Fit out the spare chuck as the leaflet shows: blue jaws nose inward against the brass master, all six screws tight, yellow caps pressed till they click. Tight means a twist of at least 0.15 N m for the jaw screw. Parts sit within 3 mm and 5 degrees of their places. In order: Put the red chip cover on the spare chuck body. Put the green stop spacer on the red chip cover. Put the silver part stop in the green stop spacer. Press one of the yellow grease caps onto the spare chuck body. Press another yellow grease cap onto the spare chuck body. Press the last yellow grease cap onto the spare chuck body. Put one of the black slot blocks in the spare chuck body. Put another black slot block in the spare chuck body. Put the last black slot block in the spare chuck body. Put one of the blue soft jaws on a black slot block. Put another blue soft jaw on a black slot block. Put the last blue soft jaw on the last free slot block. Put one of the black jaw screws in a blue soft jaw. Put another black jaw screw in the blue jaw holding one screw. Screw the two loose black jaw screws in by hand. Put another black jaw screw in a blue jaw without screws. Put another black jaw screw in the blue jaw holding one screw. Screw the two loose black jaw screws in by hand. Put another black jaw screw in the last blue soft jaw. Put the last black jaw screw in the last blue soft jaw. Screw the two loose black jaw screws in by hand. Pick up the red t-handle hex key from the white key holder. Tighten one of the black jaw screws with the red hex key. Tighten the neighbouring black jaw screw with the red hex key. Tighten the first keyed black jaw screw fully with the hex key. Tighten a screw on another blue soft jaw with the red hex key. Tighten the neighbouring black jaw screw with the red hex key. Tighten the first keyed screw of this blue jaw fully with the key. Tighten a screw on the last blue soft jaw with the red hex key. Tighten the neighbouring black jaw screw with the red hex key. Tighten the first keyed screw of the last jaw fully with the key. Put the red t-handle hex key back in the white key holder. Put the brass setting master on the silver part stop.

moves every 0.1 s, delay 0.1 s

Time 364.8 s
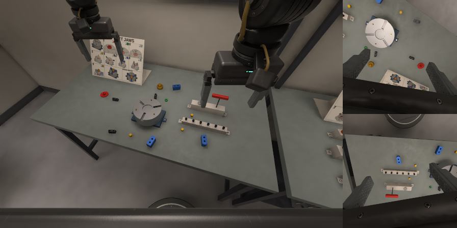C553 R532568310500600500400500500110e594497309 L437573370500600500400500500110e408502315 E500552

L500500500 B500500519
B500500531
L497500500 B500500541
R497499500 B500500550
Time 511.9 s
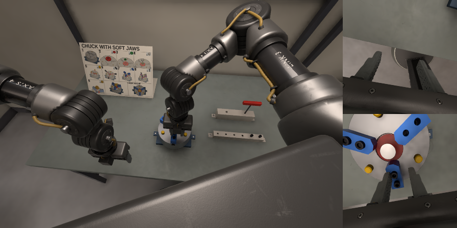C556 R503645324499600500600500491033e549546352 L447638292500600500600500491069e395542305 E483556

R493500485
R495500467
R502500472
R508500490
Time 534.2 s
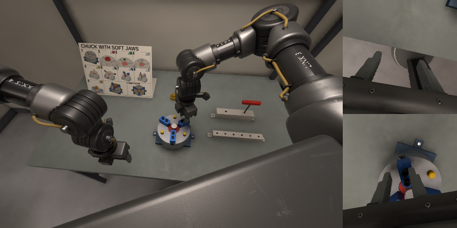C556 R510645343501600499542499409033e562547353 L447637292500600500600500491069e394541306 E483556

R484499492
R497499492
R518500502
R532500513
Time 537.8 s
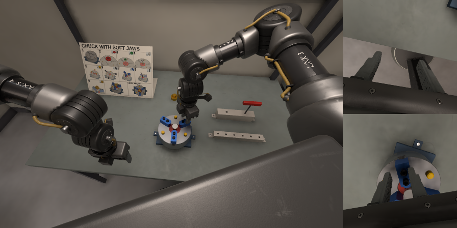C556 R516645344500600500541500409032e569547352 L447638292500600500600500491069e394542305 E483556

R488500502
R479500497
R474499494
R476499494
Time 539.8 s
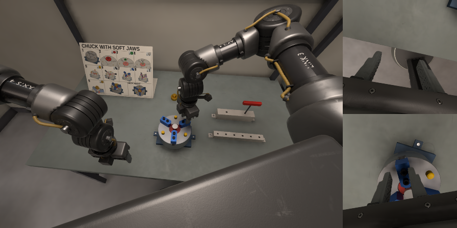C556 R516645344500600500541500409032e569548352 L447638292500600500600500491069e394542305 E483556

R488500503
R480499497
R474499494
R476500494
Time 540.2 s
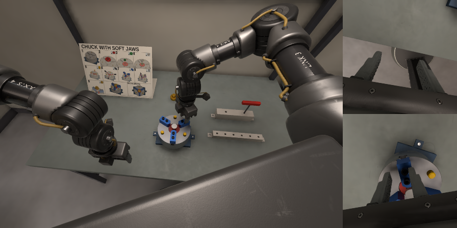C556 R511645343501600499542499409034e563548353 L447638292500600500600500491069e395542306 E483556

R485500492
R495500491
R499500493
hold
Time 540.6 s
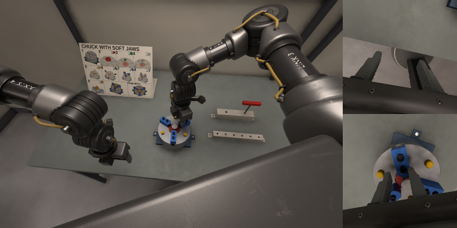C556 R508645339500600500541500409032e560548352 L447638292500600500600500491069e395542305 E483556

hold
hold
hold
hold
hold
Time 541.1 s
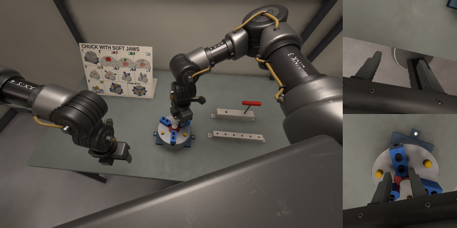C556 R508645339500600500541500409032e560548352 L447638292500600500600500491069e395542305 E483556

hold
R501500499
hold
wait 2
R517499509
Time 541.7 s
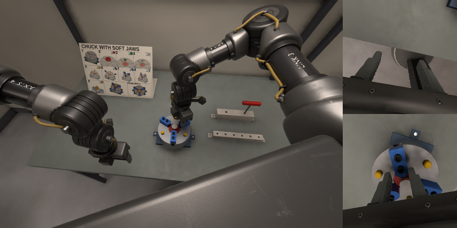C556 R508645339500600500541500409032e560548352 L447638292500600500600500491069e395542305 E483556

R531499517
R523500517
R504500511
R489500502
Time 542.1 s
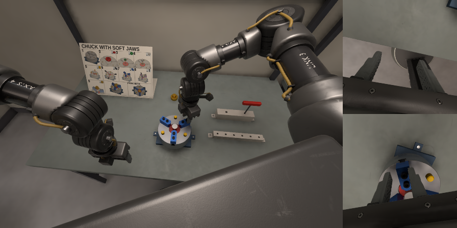C556 R515645344500600500541500409032e568548352 L447638292500600500600500491069e394542305 E483556

R480499496
R475499494e478497502
R477500493
R486500492
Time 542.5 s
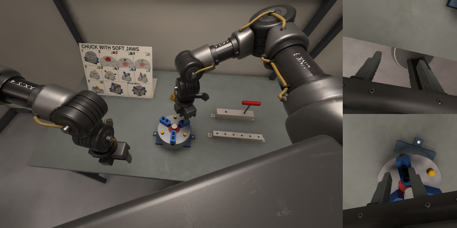C556 R510645342501600499542499409033e561548353 L447638292500600500600500491069e395542306 E483556

R497500492
R517500502
R531499512
R523499515
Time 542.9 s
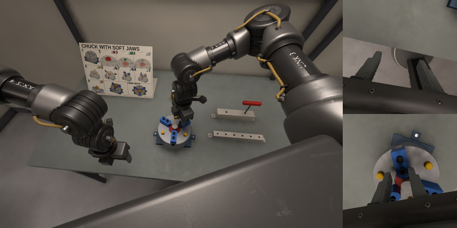C556 R513645341500600500541500409032e568547352 L447638292500600500600500491069e395542305 E483556

R504500511
R488500503
R479500496
R475500494
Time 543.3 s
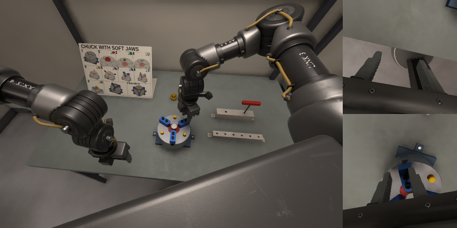C556 R514645344501600500542499409033e565548352 L447638292500600500600500491069e394542306 E483556

R477500493
R485500492
R498499492
R517499501e518496499
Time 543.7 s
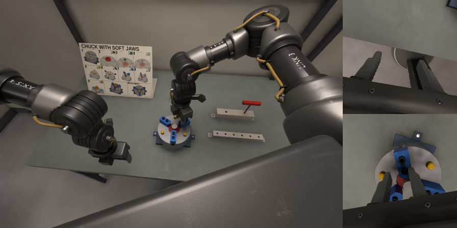C556 R508645340500600500542500409032e560549352 L447638292500600500600500491069e395542305 E483556

R530500513e533495498
R522500516
R505500511
R489500503
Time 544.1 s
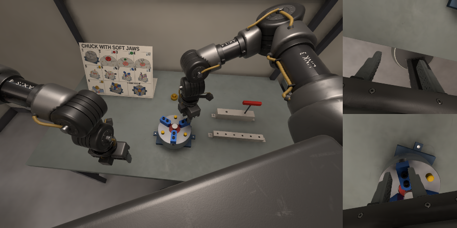C556 R515645344500600500541500409032e568547352 L447637292500600500600500491069e394541305 E483556

R480500496
R475500493
R476500493
R485499492
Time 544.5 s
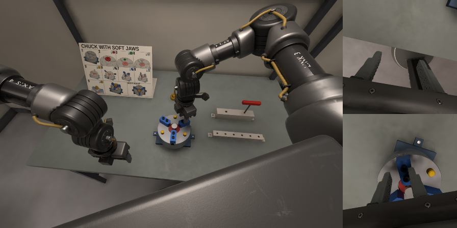C556 R510645342501600499542499409033e561548353 L447638292500600500600500491069e395541306 E483556

R497499492
R516499501
R530500512
R523500516e525496498
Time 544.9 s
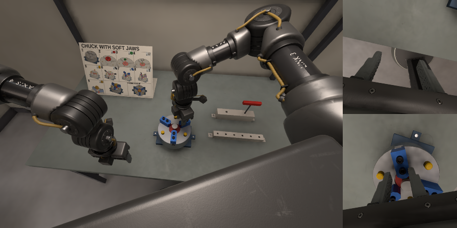C556 R513644341500600500541500409032e568548352 L447638292500600500600500491069e395541305 E483556

R505500511e505495500
R489500503
R479500496
R475500493
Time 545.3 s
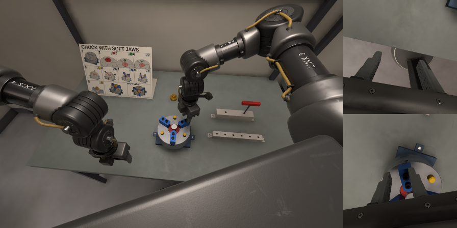C556 R514646344501600499542499409033e564548352 L447639292500600500600500491069e394543306 E483556

R477500493
R485500492
R497499492
R516499501
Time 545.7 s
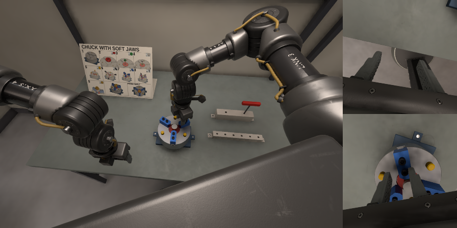C556 R508646340500600500542500409032e560549352 L447639292500600500600500491069e395543305 E483556

R530500512
R522500515
R505500512
R489499503
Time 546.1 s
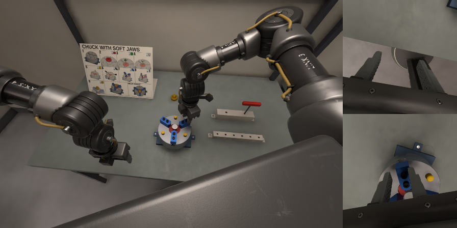C556 R516646344500600500541500409032e568549352 L447639292500600500600500491069e394543306 E483556

R479499496
R475500494e477498502
R477500493
R485500491
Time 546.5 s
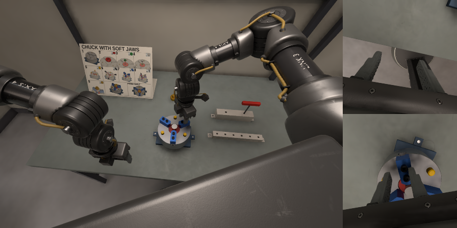C556 R510645342501600500542499409033e561548353 L447638292500600500600500491069e395542306 E483556

R497499492
R517500502
R531500513
R523500515
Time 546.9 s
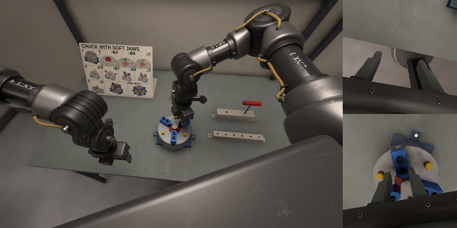C556 R513645341500600500541500409032e568548352 L447638292500600500600500491069e396542305 E483556

R505500511
R488500503
R479500496
R475499494
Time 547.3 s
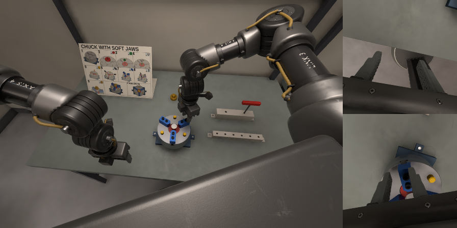C556 R514645344501600499542499409033e565548352 L447638292500600500600500491069e394542306 E483556

R477499494
R485500492
R493500490
R499500492e499497500
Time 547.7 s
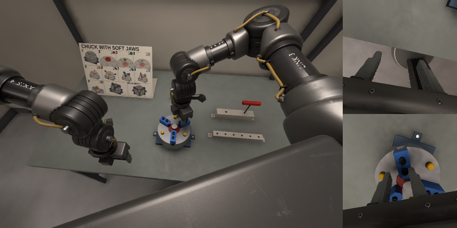C556 R508645340501600500541500409032e560549352 L447638292500600500600500491069e395542306 E483556

hold
hold
hold
R504488501500496500512
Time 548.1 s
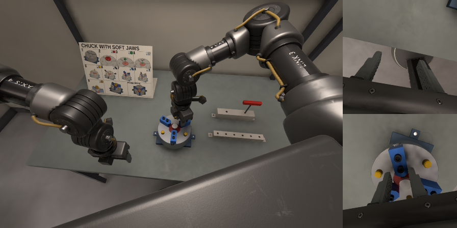C556 R508644339500600500541500409032e560547352 L447637292500600500600500491069e395541305 E483556

R512478503500490500500
R529479508500476500500
R547488512500462500500
R556492514500454500500
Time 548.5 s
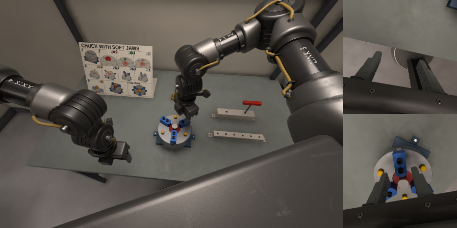C556 R517637341500600500563500422044e574541351 L447637292500600500600500491069e395541305 E483556

R558492515500453500500e557489484
R558492515500452499500e556489481
R556491515500451499500e556492477
R555492514500452500500e551495474
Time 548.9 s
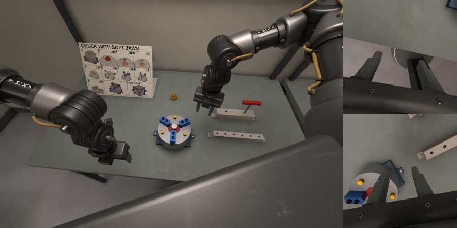C556 R541634347500600500598500481044e597538342 L447638292500600500600500491069e394542305 E483556

R556493514500452500500
R557492515500452500500
R557492515500452499500
R557492515500452499500
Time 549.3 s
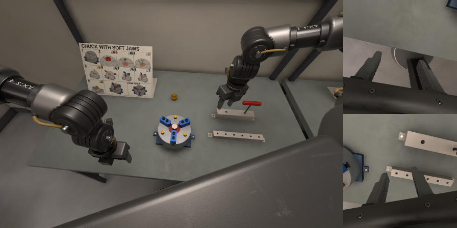C556 R565631353499600500587501548044e617537330 L447638292500600500600500491069e394542305 E483556

R556492515500452499500e532500471
R554492514500453500500e524499475
R551493514501456500500
R539500510501467499500
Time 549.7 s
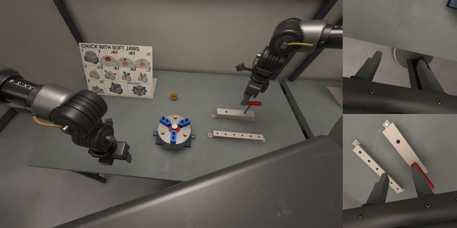C556 R588628360499600500536501593044e629537318 L447638292500600500600500491069e395542305 E483556

R524507506500479499500
R510506503500489499500
hold
R499500500
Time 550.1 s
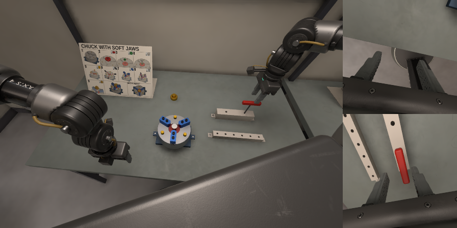C556 R597629362500600500510500600044e631539316 L447638292500600500600500491069e395542305 E483556

hold
R500502500
R500515503
R500530505500501500500
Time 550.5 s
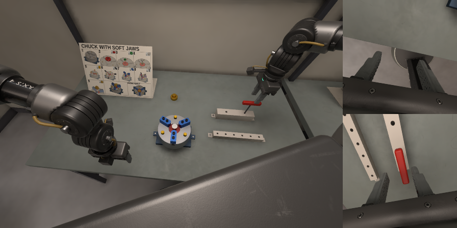C556 R597630362500600500510500600044e630540317 L447638292500600500600500491069e395542306 E483556

R499541504e495522509
R499544502e497528507
R501540500e497527505
R501531500501500500460
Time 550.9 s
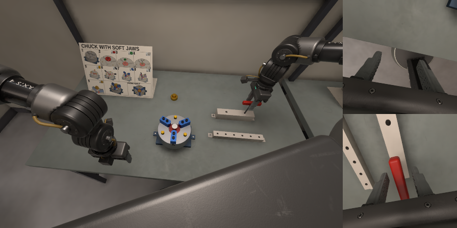C556 R597647363500600499511501599044e628549321 L447638292500600500600500491069e395541305 E483556

R500517499501500500460
R499506499501500500460
R499500500500500500461
hold
